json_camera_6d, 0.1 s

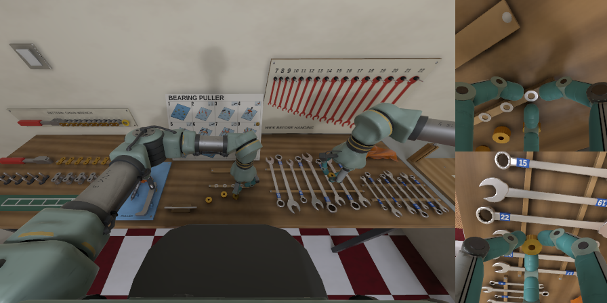R 382 88 556, 0 69 73, 40 -67 63, 19, tips 0 -16 146, 15 9 146, -16 10 146. L 58 144 633, 0 69 72, 100 -1 0, 21, tips 0 19 132, 16 -9 133, -16 -9 133. Base. Head 0 46. Camera 566, 0 -69 -73
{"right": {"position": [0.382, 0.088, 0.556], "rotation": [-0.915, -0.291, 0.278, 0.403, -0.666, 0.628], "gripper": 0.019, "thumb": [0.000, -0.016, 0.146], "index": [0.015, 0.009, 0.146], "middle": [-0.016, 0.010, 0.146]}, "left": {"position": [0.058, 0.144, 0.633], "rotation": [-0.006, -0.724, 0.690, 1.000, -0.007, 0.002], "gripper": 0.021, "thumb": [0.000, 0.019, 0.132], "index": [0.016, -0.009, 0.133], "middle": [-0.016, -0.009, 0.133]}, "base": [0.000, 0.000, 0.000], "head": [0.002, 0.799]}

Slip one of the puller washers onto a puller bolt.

{"right": {"position": [0.382, 0.088, 0.557], "rotation": [-0.915, -0.291, 0.278, 0.403, -0.666, 0.628], "gripper": 0.004, "thumb": [0.000, -0.002, 0.139], "index": [-0.006, 0.001, 0.134], "middle": [0.004, -0.001, 0.134]}, "left": {"position": [0.058, 0.144, 0.633], "rotation": [-0.006, -0.724, 0.690, 1.000, -0.006, 0.003], "gripper": 0.021, "thumb": [0.000, 0.017, 0.132], "index": [0.015, -0.008, 0.133], "middle": [-0.014, -0.008, 0.133]}, "base": [0.000, 0.000, 0.000], "head": [0.002, 0.799]}
